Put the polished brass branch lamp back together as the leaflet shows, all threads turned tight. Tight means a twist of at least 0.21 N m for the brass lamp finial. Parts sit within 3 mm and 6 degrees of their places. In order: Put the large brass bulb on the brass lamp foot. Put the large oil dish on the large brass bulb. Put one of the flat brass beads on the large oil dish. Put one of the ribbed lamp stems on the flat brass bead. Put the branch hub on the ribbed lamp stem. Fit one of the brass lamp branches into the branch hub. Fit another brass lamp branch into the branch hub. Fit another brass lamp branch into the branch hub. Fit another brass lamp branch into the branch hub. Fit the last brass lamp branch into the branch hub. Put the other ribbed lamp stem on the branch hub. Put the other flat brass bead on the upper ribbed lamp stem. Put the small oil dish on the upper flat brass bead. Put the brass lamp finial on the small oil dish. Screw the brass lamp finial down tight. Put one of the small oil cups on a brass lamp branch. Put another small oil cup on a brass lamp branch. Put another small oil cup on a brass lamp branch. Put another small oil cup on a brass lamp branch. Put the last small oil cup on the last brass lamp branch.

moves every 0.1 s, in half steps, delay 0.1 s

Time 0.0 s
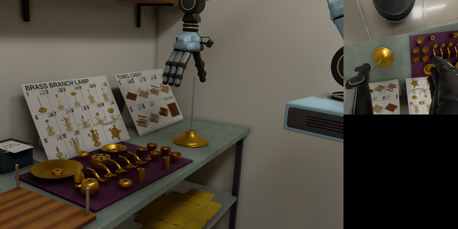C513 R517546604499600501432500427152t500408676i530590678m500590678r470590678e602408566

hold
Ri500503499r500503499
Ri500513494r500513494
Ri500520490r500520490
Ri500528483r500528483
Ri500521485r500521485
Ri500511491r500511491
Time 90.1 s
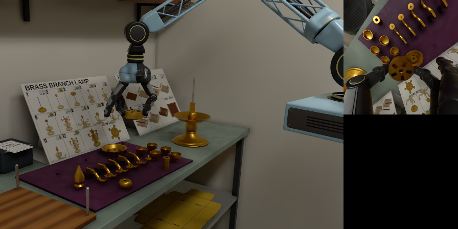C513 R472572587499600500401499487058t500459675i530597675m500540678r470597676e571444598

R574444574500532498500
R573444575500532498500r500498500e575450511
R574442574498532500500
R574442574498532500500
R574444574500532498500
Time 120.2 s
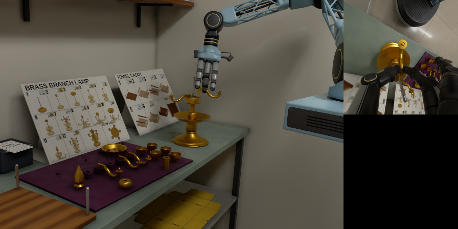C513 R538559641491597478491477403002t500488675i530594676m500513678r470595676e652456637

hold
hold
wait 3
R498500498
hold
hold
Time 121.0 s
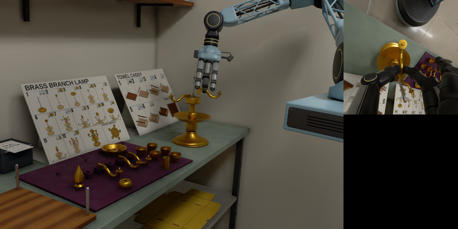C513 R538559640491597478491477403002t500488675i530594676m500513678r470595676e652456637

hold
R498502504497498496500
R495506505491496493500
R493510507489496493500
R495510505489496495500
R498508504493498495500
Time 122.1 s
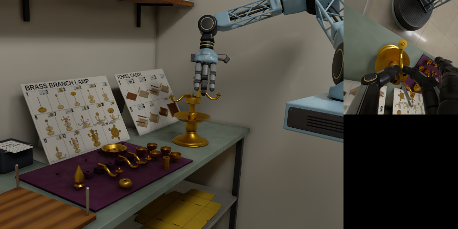C513 R537562642497595470493470405002t500488675i530594676m500513678r470595676e647462641

R500500500507502493500
R495500495512502487500
R489500493517502480500
R491500491519502476500
R489500491517500478500e436474480
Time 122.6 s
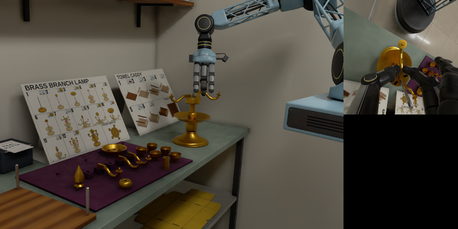C513 R537563642506597478489479403002t500488675i530594676m500513678r470595676e637455637

R491500493514500482500e448484483
R494500497509500489500
R498500500505500495500
hold
hold
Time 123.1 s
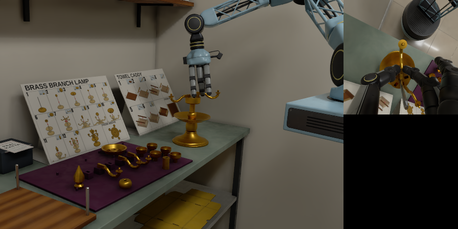C513 R536563641517598487487489402002t500488675i530594676m500513678r470595676e630453635

hold
R500500498
R500506498
R500510500500500502500
R500510500
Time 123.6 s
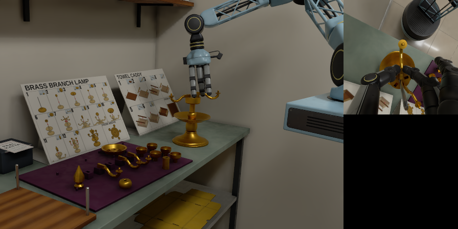C513 R535564641517598487487489402002t500488675i530594676m500513678r470595676e630453635

R500508500502500502500
R500510498502500502500
R500508498
hold
hold
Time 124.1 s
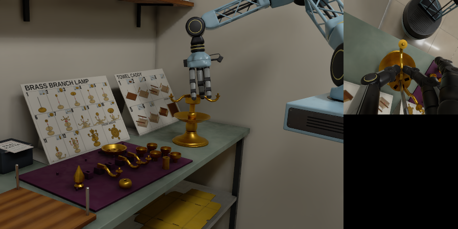C513 R536566640515598487487489401002t500488675i530594676m500513678r470595676e630454635

hold
Rt500510496m500483493
R500498502t500501500m500499500
Rt500499500m500501500
hold
Rt500499499m500500499
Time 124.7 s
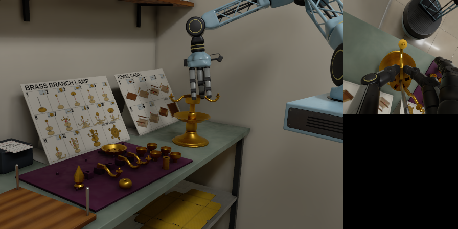C513 R536566641515598487487489401006t500487675i530594676m500516678r470595676e631454635

Rt500498499i500502499r500502499
Rt500495500m500503500
Rm500503499
R500498500t500497500
R500482498t500498500i500512494m500501500r500513493
R500460498t500498501i500519489r500517491
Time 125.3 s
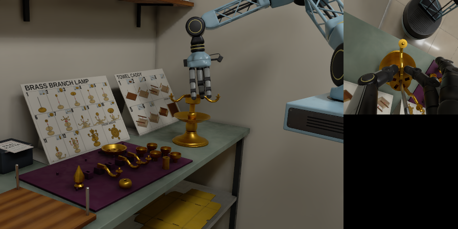C513 R535565641515598487487489401013t500482675i530596675m500518677r470597675e631453635

R500430498500502502500t500498501i500517490r500516490e514470482
R499410496500506502500i500516489r500516489e519460476
R491408475502510502500i500512492r500512490e514452467
R481424445501514504500t500499500r500509493
R470468420501514504500i500504497r500503497
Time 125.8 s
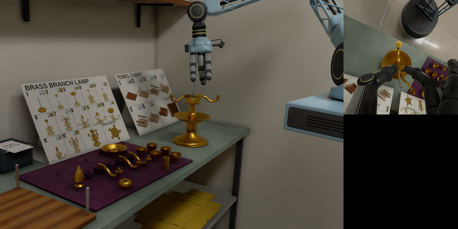C513 R534547637512598488482490402015t500480676i530622659m500519678r470621660e634442628

R467514407501514504500i500502498r500505496
R462544403502514502500e461494489
R460554402501512504500r500502498
R457556406501512504500i500504497
R455556408501512504500i500503497
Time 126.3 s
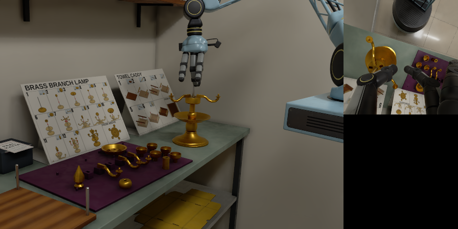C513 R525552614508599489471491405016t500479676i530621660m500519678r470624657e624439624

R446556411501512504500i500503497
R442558414501512506500e428516493
R437558420501512506500e422522492
R435558423501512506500e417524488
R428556427503512504500e412524481
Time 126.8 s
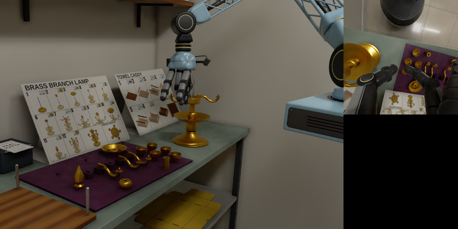C513 R510567592504599489461492408016t500479676i530625657m500519678r470624657e604443620

R424556430503512504500
R419556436503512506500
R417556439503512506500
R412556443503512506500e409542471
R412556447503512504500
